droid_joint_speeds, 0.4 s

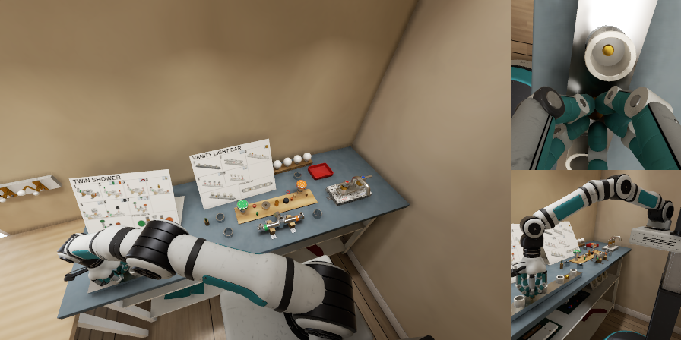R joints -60 73 51 0 57 102, 417 615 54, 0 0 -100, 74 -67 0, 14, tips 0 -15 146, 13 -6 146, 11 11 146, -7 13 146, -14 -3 146. Torso joints 863. Base. Camera 19 167 910, 66 -21 -72, -30 -95 0

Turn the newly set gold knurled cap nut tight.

[0.00, 0.01, -0.02, 0.00, 0.01, -1.51, 0.87, 0.000, -0.007, 0.003, 0.009, 0.000, 0.001, -0.001, 0.005, 0.002, -0.005, 0.001, 0.001, -0.005, -0.004, 0.001, 0.000, 0.000, 0.000, 0.000]
